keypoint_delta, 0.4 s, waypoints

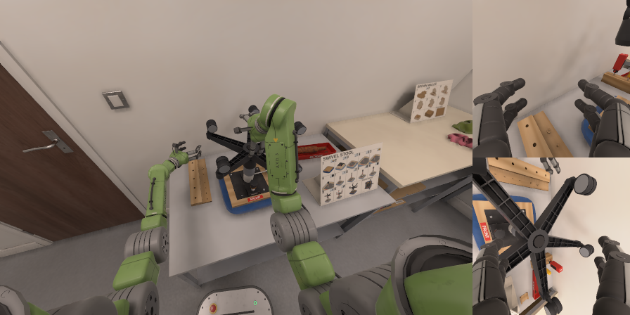R 56 393 514, -19 75 63, -22 -66 72, 126, tips 19 -81 143, 18 81 143, -18 81 143, -18 -81 142. L -251 593 660, 33 21 92, 94 0 -34, 83, tips 19 50 147, 18 -49 147, -18 -49 146, -18 49 147. Base. Camera 1552, 0 71 70, 100 0 0

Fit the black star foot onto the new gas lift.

R510507461483475568498434510t500500500i500500499m500500500r500500500 L500500500504500498496500501t500500500i500499500m500500500r500500500 B500500500
